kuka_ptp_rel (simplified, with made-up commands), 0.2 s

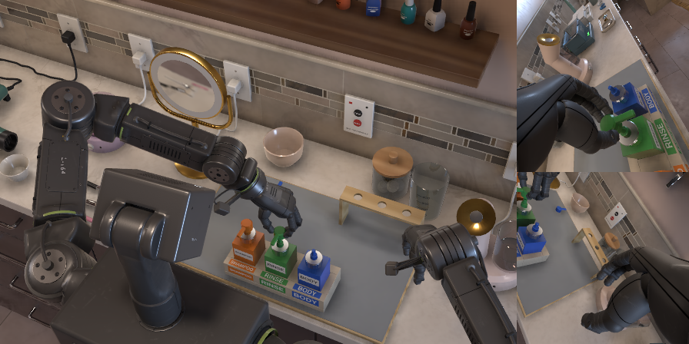R joints 141 90 -124 136 92 -67 18, 393 -272 1134, 0 1 -100, 87 50 1, 46, tips 12 10 104, 20 68 105, 5 69 106, -8 34 55, -18 33 50. L joints 109 36 -114 119 93 -34 7, 424 6 1041, 0 0 -100, -27 96 0, 17, tips 13 -23 104, 20 -54 105, 5 -53 105, -9 -35 47, -18 -34 43. Torso joints 775. Base. Camera -331 -415 2192, 57 34 -75, 46 -89 -6

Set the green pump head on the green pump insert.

R: GRIP(46.1)
L: PTP_REL {A1 -0.77, A2 0.01, A3 0.64, A4 -0.82, A5 2.42, A6 -0.51, A7 -3.33}
L: GRIP(2.5)
